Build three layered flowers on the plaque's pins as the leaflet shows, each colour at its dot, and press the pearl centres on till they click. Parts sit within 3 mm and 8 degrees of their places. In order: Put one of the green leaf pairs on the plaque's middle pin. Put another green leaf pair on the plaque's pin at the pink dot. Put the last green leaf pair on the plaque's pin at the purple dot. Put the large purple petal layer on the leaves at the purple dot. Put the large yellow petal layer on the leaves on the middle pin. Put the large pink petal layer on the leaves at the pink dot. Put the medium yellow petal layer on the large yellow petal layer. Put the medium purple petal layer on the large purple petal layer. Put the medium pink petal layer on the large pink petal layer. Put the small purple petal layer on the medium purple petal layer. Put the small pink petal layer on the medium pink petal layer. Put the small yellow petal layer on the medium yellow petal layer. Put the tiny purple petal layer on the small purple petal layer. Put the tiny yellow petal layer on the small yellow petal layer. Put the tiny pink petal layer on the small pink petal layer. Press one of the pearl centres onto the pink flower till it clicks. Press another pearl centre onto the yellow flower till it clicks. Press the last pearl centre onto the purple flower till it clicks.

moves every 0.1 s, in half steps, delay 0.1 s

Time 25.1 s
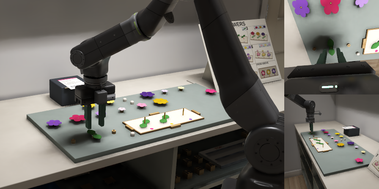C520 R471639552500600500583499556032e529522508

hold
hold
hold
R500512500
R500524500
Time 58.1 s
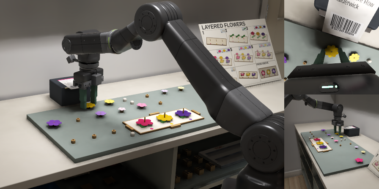C520 R460646611500600500554500584045e514554543

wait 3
R502488498
R504478498
R513468493500504502500
R527464489500508500500
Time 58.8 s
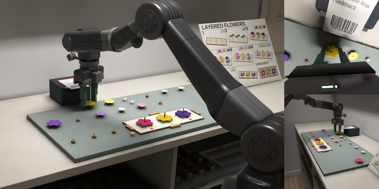C520 R460643611500600500554500584045e515553543

R551464483500512500500
R572474475500514500500
R590484470500514500500
R595492465500514500500
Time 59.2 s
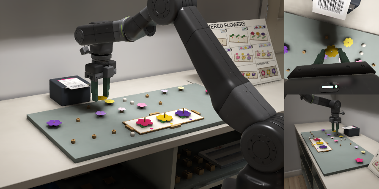C520 R473637607500600500562500579045e522543539

R599496465500514500500
R599498467500512500500
R599498467500512498500
R597498465500514498500
